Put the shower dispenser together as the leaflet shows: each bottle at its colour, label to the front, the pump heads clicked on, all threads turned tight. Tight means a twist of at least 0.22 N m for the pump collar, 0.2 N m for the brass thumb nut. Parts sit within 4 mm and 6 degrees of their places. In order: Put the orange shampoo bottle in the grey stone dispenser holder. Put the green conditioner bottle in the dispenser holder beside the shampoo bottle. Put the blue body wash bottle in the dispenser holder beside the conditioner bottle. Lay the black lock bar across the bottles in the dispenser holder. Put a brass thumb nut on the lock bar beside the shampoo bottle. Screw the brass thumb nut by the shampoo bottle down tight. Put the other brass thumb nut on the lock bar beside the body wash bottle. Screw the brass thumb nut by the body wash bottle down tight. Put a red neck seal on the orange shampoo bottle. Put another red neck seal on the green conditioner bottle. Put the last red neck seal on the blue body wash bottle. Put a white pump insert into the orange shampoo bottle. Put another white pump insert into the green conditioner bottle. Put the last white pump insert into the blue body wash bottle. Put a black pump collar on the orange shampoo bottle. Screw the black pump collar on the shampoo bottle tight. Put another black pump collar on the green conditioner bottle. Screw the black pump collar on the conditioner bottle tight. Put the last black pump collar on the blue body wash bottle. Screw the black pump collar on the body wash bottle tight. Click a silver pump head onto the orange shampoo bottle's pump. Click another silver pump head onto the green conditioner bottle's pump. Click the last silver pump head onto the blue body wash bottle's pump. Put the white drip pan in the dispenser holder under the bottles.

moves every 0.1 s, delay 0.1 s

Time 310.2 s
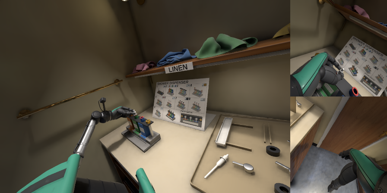C516 R592586208500600500592500540096t515488623i521606624m504606625r487607622l472604602e554583127 L460569413589545503503501400005t516468624i516441625m507455563r490457556l478458550e411578308 E567509

Lt500503500m500500502r500501502l500501501
Li500497500m500499504r500502506l501502505
Li500498500m500500505r500501504l500501504
Lm499502508r501502504l501502504
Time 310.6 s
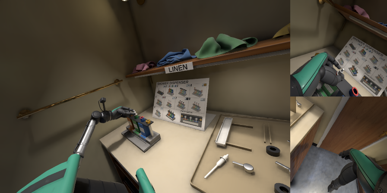C516 R592586208500600500592500540096t515488623i521606624m504606625r487607622l472604602e554583127 L460569413589545503503501400011t516471624i516436625m507455567r490459560l478460554e411578308 E567509

Lt499500500m499503505r500501505l501501504
Lm500501504l501501504
Lm500500502r500499503
Lr500500502
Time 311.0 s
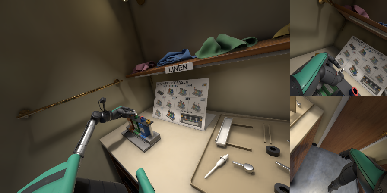C516 R592586208500600500592500540096t515488623i521606624m504606625r487607622l472604602e554583127 L460569413589545503503501400010t515471624i515435625m506457572r490460565l479461558e411578308 E567509

Lm500499502r500500501l500500501
L500494500500501500500
L502481499500504501500
L509471495500509502500
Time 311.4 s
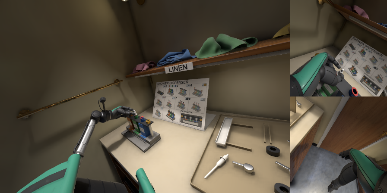C516 R592586208500600500592500540096t515488623i521606624m504606625r487607622l472604602e554583127 L461564413589545500499501400010t515471624i515436625m507456574r490460566l479461560e411576309 E567509

L521468487501516503500
L534473478501524505500
L544483472501532506500
L549494469502536506500
